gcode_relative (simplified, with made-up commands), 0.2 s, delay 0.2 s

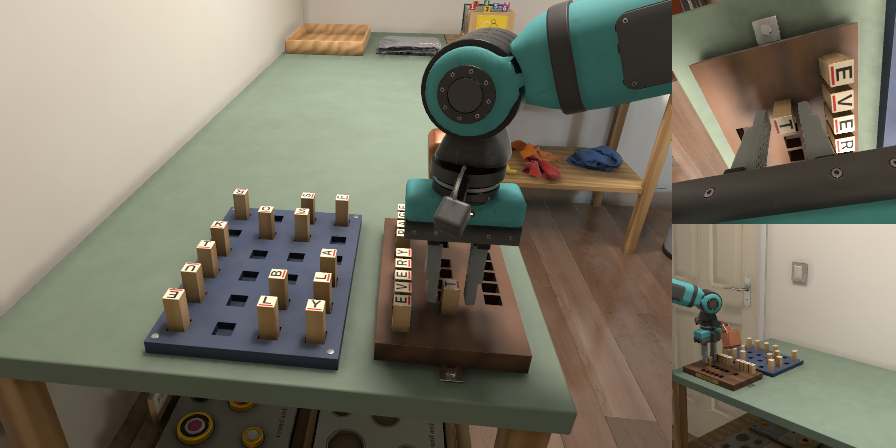R 609 295 35, 0 0 -100, 65 76 0, 30. Camera 299 655 371, 72 -49 -49, -56 -83 1

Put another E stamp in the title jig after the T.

G91 G1 X9.2 Y16.6 Z18.3 A0.0 B0.0 C6.0 S29.8
